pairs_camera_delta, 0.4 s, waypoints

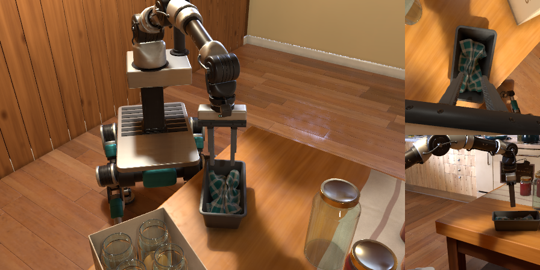R 57 72 1070, 3 88 47, -100 -2 9, 46. Camera 1540, 1 -84 -55

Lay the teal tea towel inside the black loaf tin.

position x=-9 y=-56 z=-11 rotation rx=+0.3 ry=-0.1 rz=+0.1
